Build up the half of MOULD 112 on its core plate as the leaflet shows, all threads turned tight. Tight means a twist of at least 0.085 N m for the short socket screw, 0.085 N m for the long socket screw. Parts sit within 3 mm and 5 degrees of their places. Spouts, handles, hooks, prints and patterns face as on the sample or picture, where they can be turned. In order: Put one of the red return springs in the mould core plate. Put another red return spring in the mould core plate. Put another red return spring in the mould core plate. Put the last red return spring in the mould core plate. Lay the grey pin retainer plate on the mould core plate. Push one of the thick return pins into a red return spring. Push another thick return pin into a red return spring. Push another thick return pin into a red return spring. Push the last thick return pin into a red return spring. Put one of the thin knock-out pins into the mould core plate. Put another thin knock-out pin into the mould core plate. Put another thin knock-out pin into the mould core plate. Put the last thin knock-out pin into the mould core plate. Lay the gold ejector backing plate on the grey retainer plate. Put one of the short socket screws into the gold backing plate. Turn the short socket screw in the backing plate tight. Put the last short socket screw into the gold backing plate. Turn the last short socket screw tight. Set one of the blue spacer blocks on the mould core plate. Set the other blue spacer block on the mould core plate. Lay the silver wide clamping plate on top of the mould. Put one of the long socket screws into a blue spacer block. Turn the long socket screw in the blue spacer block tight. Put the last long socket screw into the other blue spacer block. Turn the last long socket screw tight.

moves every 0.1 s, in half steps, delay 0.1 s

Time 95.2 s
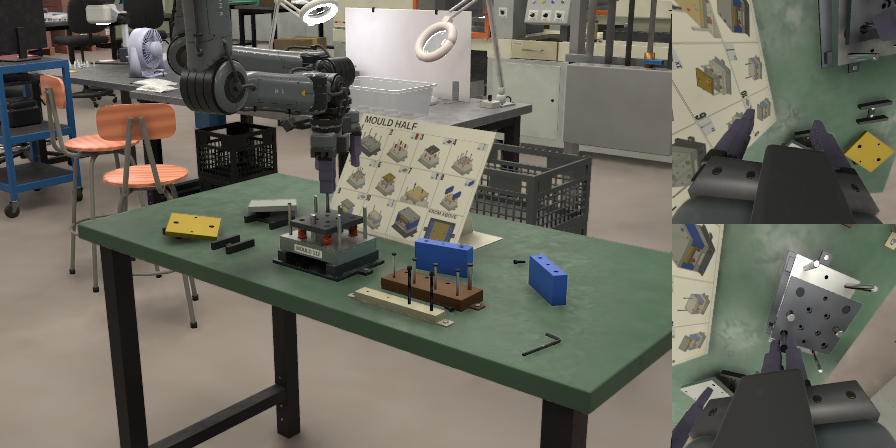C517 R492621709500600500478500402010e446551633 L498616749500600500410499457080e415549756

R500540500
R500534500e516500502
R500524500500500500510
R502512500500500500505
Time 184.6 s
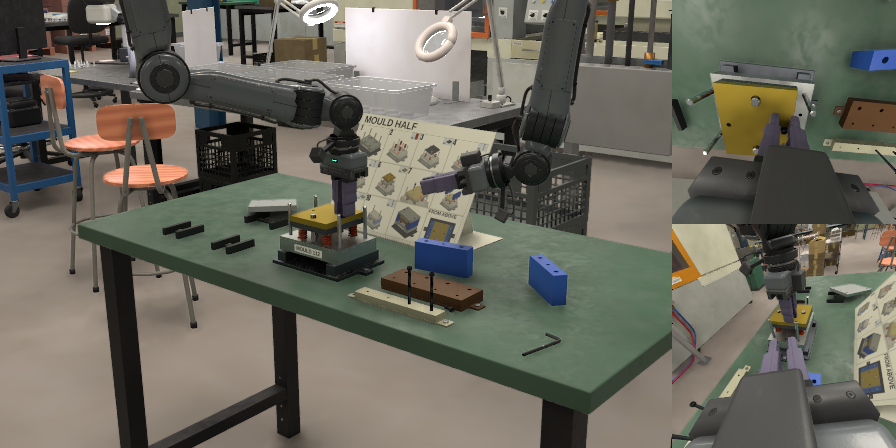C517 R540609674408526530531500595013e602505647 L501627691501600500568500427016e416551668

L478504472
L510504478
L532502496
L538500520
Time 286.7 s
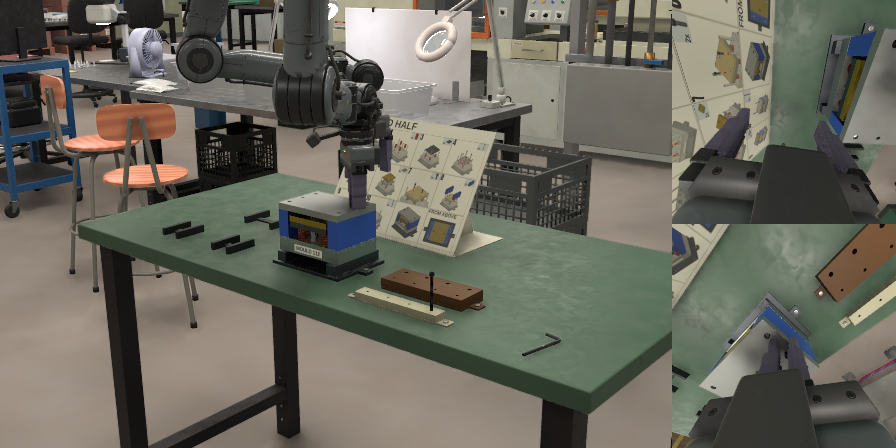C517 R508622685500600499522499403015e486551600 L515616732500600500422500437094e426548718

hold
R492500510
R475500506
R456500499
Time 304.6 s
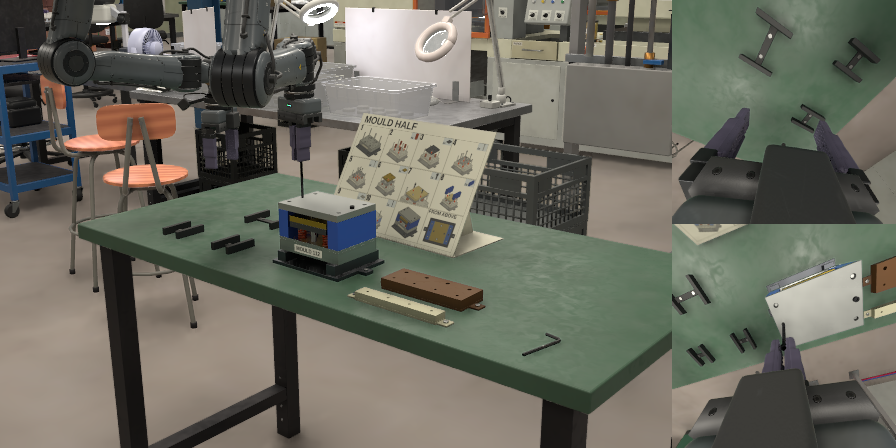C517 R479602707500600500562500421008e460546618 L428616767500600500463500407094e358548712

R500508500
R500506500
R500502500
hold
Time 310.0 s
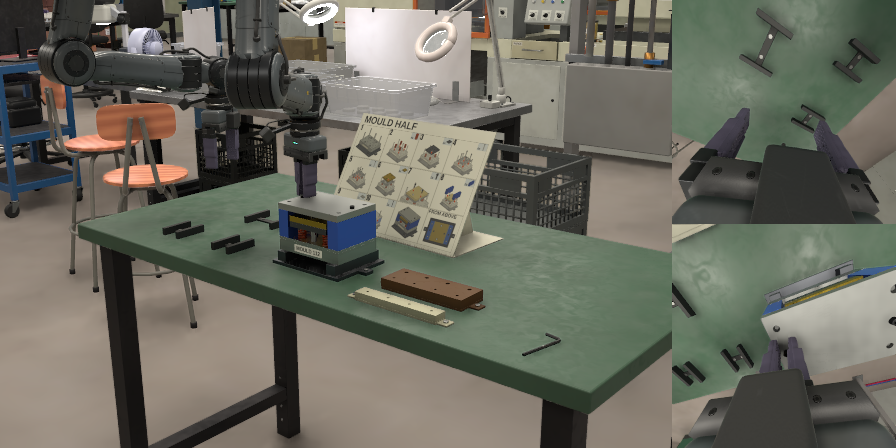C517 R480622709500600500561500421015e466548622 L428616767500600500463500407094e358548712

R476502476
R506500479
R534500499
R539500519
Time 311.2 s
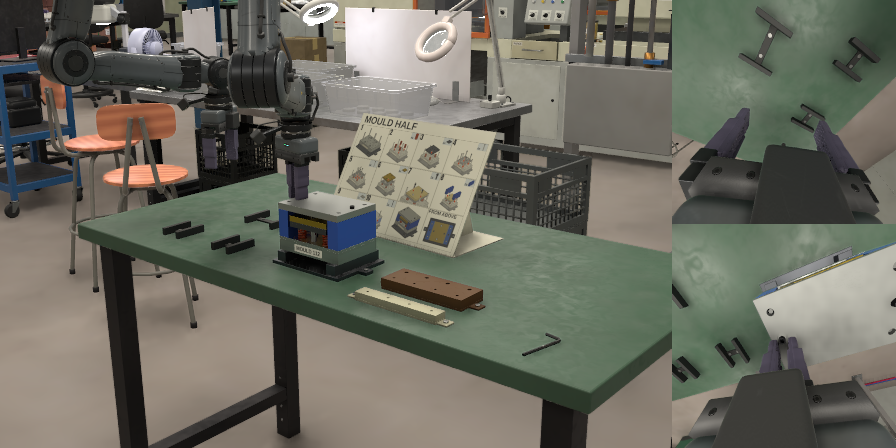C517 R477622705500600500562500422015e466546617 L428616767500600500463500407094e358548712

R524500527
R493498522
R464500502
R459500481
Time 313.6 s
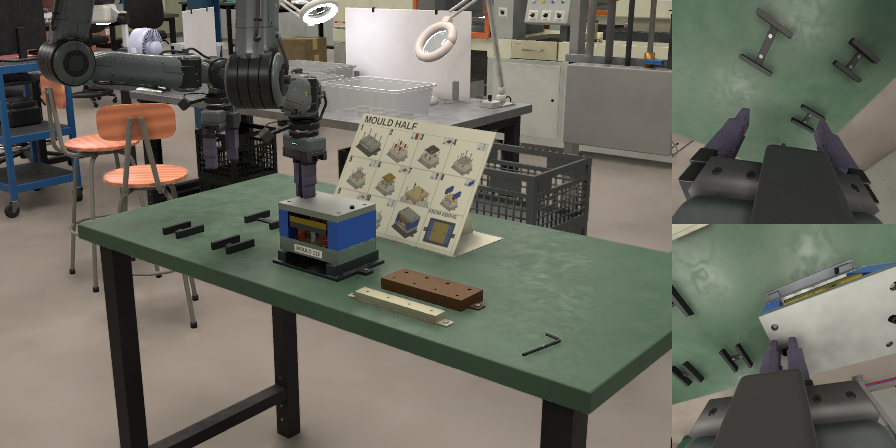C517 R480622708500600500562500421014e465548621 L428616767500600500463500407094e358548712

R488500492500508500500
R491500492500546500500
R497500497500584500500
R497500500500602500500
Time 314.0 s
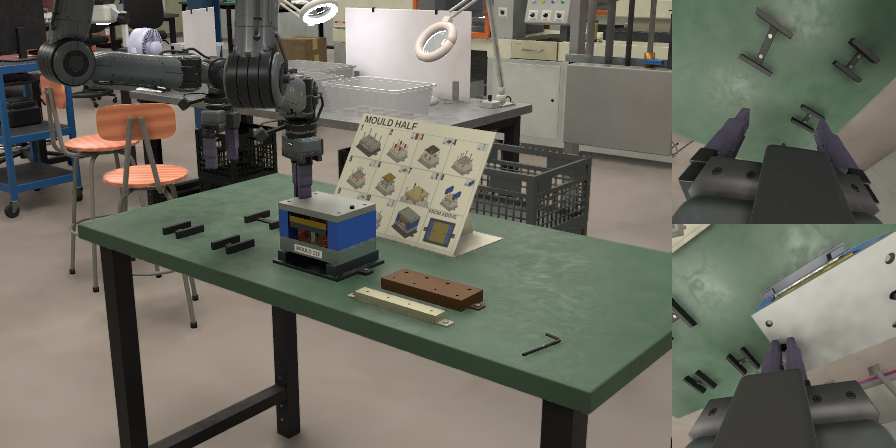C517 R479622707500600500541500409009e465547620 L428616767500600500463500407094e358548712

R499500501500606500500e497500503
R499500501500608500500
R500500500500600500500
R499500501500562500500
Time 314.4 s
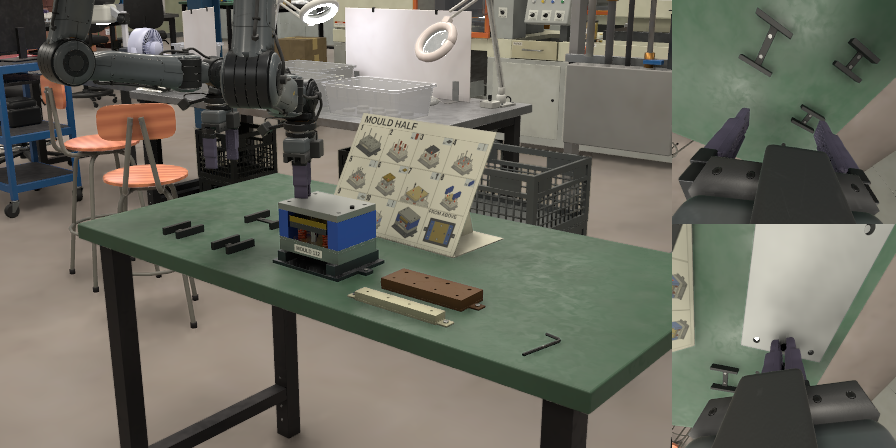C517 R479622707500600500463500407008e463547620 L428616767500600500463500407094e358548712

hold
R500500500
hold
R500500500500508500500
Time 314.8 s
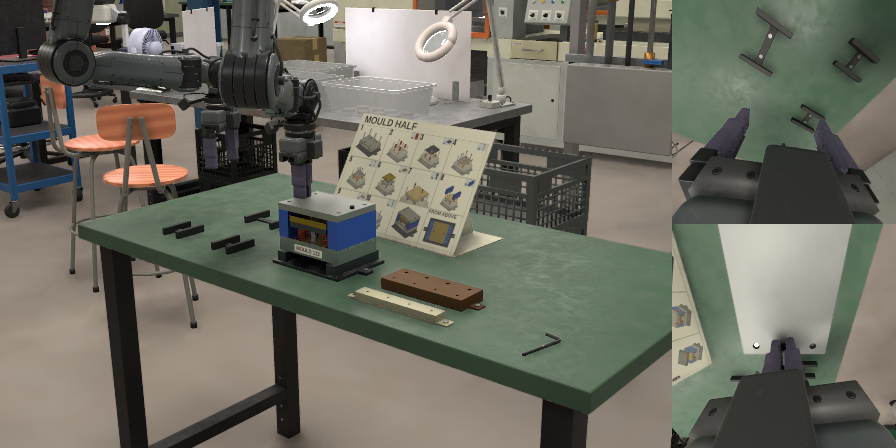C517 R479622707500600500448500415008e462547621 L428616767500600500463500407094e358548712

R500500500500540500500
R500500500500568500500
R500500500500550500500
R500500500500518500500
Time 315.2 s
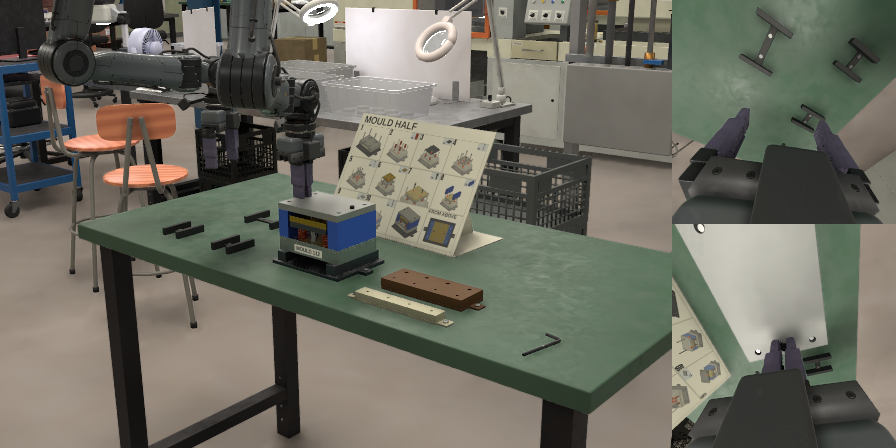C517 R479622707500600500424500435009e461547622 L428616767500600500463500407094e358548712

hold
hold
R500500500500502500510
R500500500500502500505
hold
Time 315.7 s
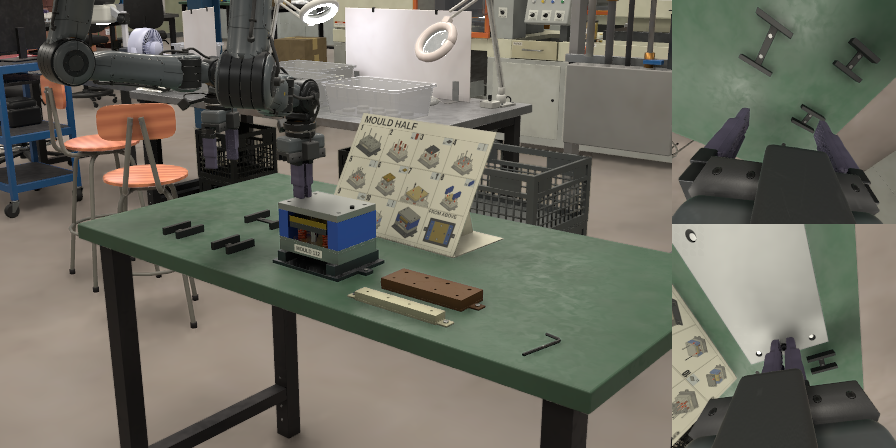C517 R479622707500600500421500438008e461548623 L428616767500600500463500407094e358548712

hold
hold
hold
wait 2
R499488499
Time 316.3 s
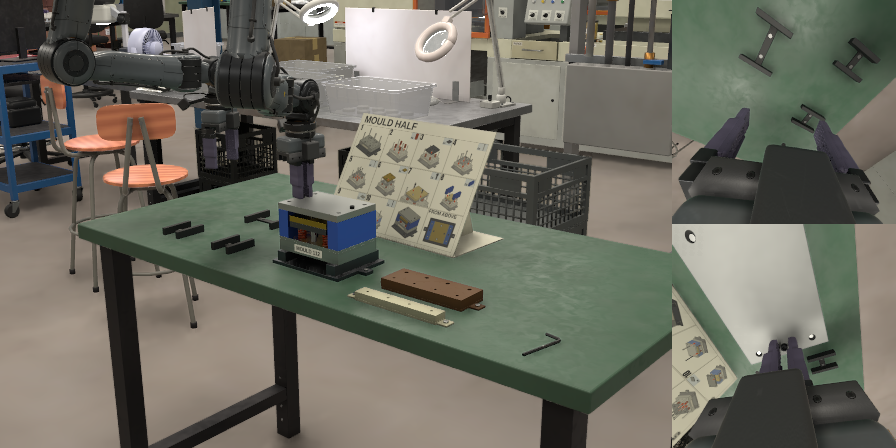C517 R479622707500600500421500439013e461548623 L428616767500600500463500407094e358548712

R500476497
R506468486
R514460471500500500540
R520456450500500500540
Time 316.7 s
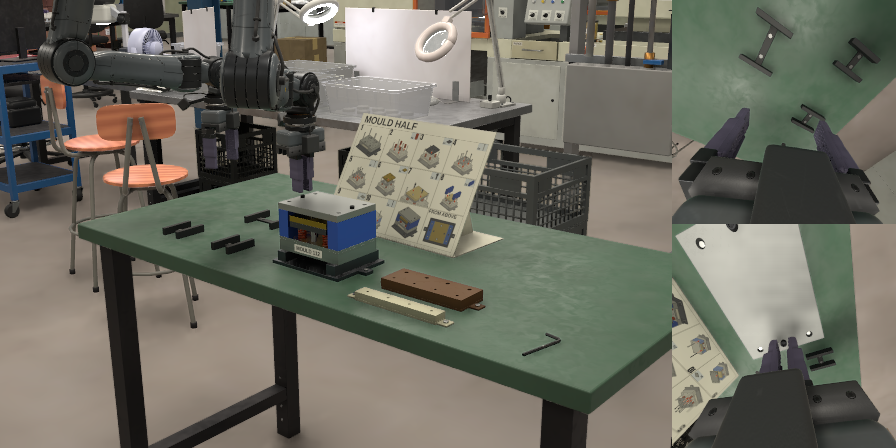C517 R479617706500600500421500439013e463547620 L428616768500600500463500407094e358548712

R528454435500500500540
R530452428500500500540
R530450428499500501540
R527454434499500501531
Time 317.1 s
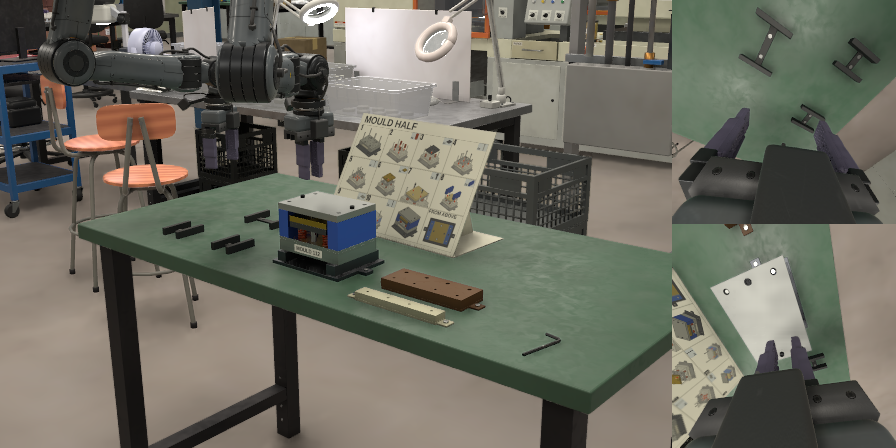C517 R485607693500600500421500439029e462542608 L428616767500600500463500407094e358548712

R523462442
R517474459
R511484477
R505492490
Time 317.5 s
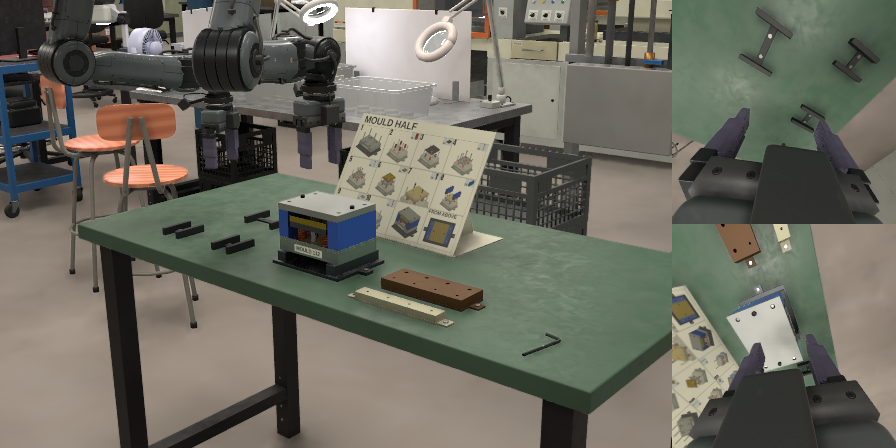C517 R490598680499600500421500439060e456536599 L428616767500600500463500407094e358548712

hold
hold
hold
hold
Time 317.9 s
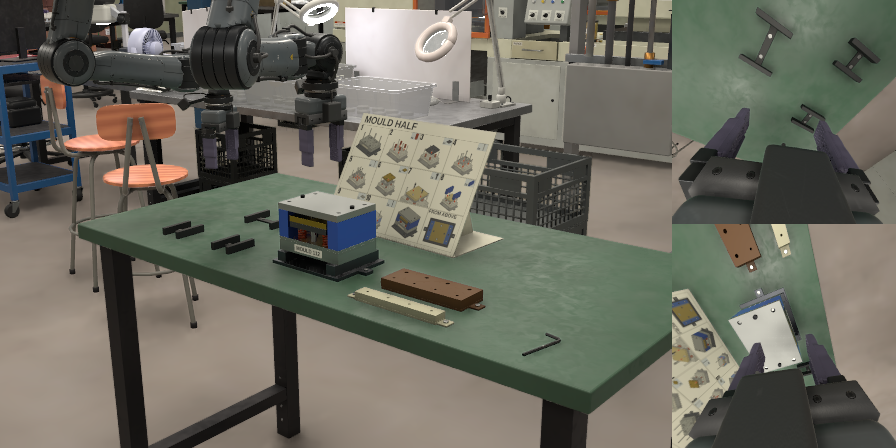C517 R490597679500600500421500439060e456536598 L428616767500600500463500407094e358548712

hold
hold
hold
hold
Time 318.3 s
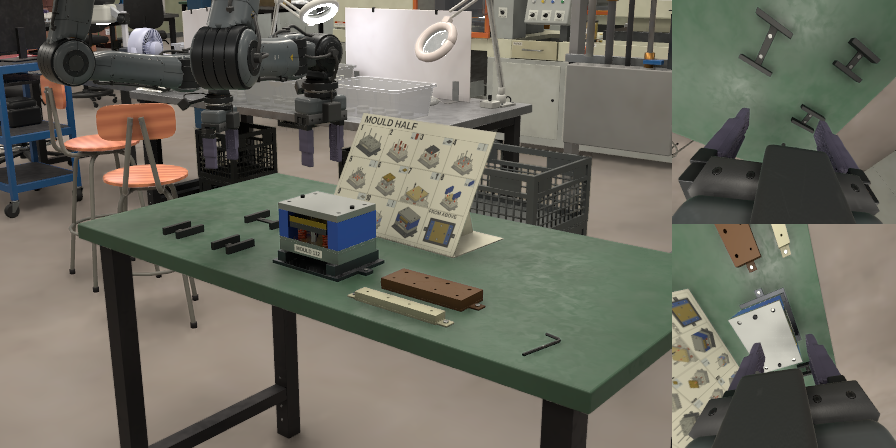C517 R490597679500600500421500439060e456536598 L428616767500600500463500407094e358548712

hold
hold
hold
hold
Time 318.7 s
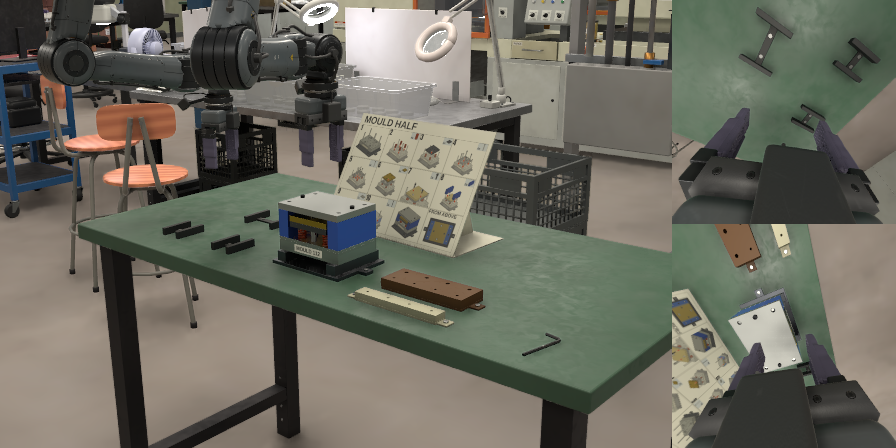C517 R490597679500600500421500439060e456536598 L428616767500600500463500407094e358548712

done
